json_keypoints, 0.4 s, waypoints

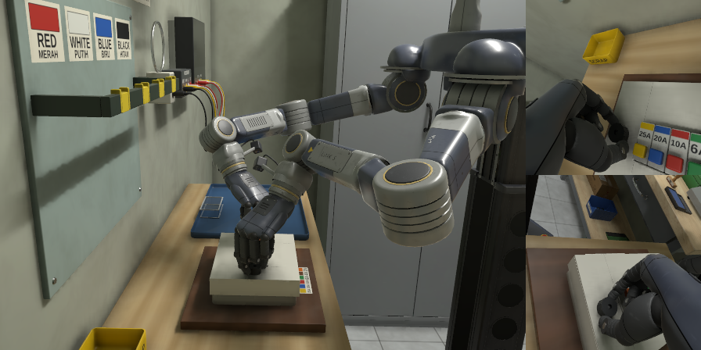R 467 49 96, 0 0 -100, -72 69 0, 11, tips 14 28 124, 15 65 125, 6 43 74, -10 40 66, -21 39 60. L 470 217 96, 0 0 -100, -75 -66 1, 12, tips 15 -28 124, 15 -65 125, 7 -43 74, -10 -40 66, -21 -39 60. Base. Camera 468 980 483, -1 -96 -26, -100 1 2
{"right": {"points": [467.2, 49.1, 215.5, 478.7, 37.9, 95.6, 456.1, 59.4, 95.5], "thumb": [14.0, 28.0, 124.4], "index": [15.4, 64.8, 125.3], "middle": [6.1, 43.5, 74.0], "ring": [-9.8, 40.3, 65.9], "little": [-21.3, 38.7, 59.6]}, "left": {"points": [470.6, 217.9, 215.6, 458.1, 207.0, 95.7, 482.0, 227.8, 95.5], "thumb": [15.3, -27.5, 124.1], "index": [15.2, -65.0, 125.3], "middle": [6.7, -43.4, 73.6], "ring": [-9.9, -40.3, 65.8], "little": [-21.5, -38.8, 59.6]}, "base": [0.0, 0.0, 0.000]}

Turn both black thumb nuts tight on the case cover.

{"right": {"points": [466.7, 48.3, 216.1, 466.8, 38.3, 96.0, 466.6, 58.3, 96.1], "thumb": [17.0, 37.5, 121.9], "index": [16.7, 55.8, 123.1], "middle": [6.2, 43.6, 68.9], "ring": [-9.8, 40.3, 60.8], "little": [-20.1, 39.5, 54.5]}, "left": {"points": [470.8, 217.8, 215.9, 460.3, 218.6, 96.0, 480.3, 217.0, 95.9], "thumb": [15.2, -38.5, 121.7], "index": [16.2, -55.2, 122.6], "middle": [6.7, -43.5, 68.9], "ring": [-9.9, -40.3, 61.1], "little": [-20.5, -39.4, 56.5]}, "base": [0.1, 0.0, 0.000]}
